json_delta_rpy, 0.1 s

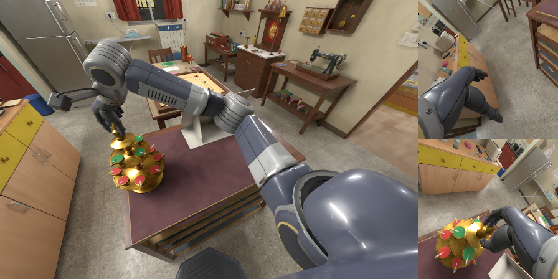R 544 95 1145, 0 0 -100, 82 58 0, 31, tips 14 23 124, 25 69 126, 6 70 125, -9 40 58, -22 40 53. L 429 556 983, 0 0 -100, -100 -9 0, 96, tips 15 12 123, 21 -106 124, 4 -106 125, -13 -107 122, -28 -104 102. Base. Head -25 45. Camera 107 -33 1444, 64 -30 -71, -42 -91 0

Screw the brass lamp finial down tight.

{"right": {"position": {"x": 0.3, "y": -0.5, "z": -0.5}, "rotation": {"roll": -0.1, "pitch": 0.1, "yaw": 11.4}, "grip": 0.39, "ring": {"ring_x": 0.0, "ring_y": 1.0, "ring_z": 3.0}}}
